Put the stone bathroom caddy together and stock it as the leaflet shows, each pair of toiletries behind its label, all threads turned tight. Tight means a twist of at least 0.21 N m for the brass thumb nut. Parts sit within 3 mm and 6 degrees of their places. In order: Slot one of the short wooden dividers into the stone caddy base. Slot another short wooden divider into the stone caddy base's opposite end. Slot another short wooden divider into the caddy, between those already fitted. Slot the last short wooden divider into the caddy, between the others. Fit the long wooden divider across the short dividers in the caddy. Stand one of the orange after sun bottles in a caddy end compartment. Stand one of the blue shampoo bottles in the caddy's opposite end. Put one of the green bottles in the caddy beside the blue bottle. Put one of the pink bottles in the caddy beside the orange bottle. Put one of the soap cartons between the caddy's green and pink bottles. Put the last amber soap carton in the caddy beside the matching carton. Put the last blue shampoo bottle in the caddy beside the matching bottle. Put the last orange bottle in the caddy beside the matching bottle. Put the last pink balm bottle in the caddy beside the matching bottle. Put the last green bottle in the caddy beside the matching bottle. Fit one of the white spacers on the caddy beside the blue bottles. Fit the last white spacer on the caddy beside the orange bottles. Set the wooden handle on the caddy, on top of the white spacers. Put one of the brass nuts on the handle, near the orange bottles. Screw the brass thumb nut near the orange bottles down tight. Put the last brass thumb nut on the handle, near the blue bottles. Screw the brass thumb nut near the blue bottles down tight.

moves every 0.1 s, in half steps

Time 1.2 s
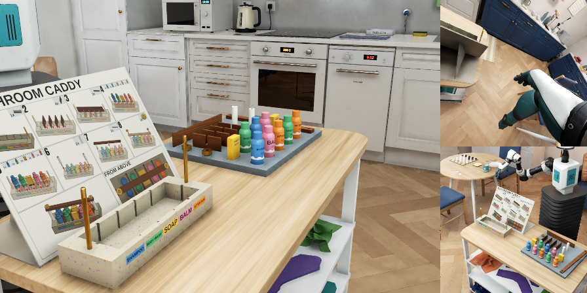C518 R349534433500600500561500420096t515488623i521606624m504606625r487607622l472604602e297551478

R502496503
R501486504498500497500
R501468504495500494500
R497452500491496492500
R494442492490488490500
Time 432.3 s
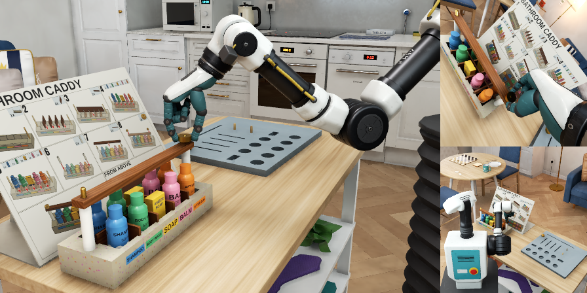C518 R483567471500600498400500497012t514528625i516565626m507545569r490542561l479541556e576562471

Rt503497500i499503500
Rt501496499i499503499
Rt496497499i504502499
Rt488500500i510499500
Rt484505500i515495500
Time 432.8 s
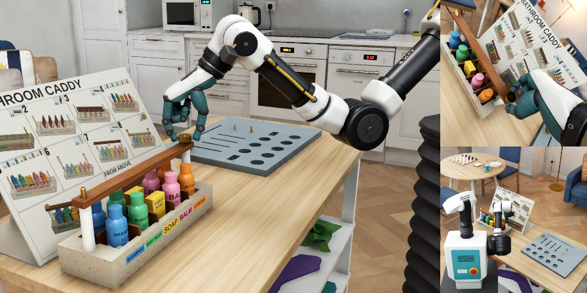C518 R483566471500600498400500497018t513524624i519568626m507545569r490542561l479541556e576562471

Rt485508500i513493500
Rt494509499i506492499
Rt503511499i498490498
Rt509513499i493487497
Rt511508500
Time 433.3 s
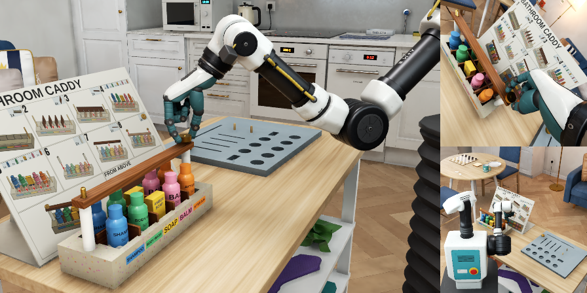C518 R483566471500600498400500497003t501534624i530559625m507545569r490542561l479541556e576562471

Ri494490497
R503502498t512508499i494490496
Rt512508498i493490496
Rt512509497i492490496
Rt512510496i492489495
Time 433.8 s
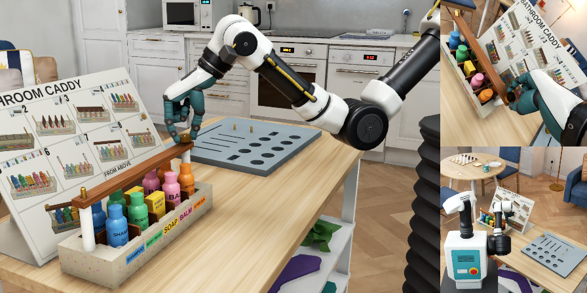C518 R483566471500600498400500497008t508530625i525562626m507545569r490542561l479541556e576562472

Rt511512496i493488495
Rt510513496i495487496
Ri497487496
Rt503500500i497500500
Rt501497500i499502500
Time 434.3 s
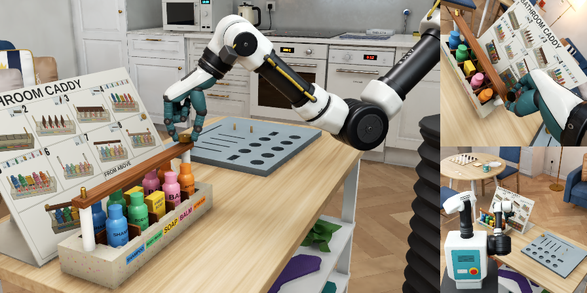C518 R483567471500600498400500497011t518528625i515565626m507545569r490542561l479541556e576562472

Rt500495500i499504500
Rt498496499i502503499
Rt492499499i508501499
Rt485503500i513497500
Rt484507500i515494500
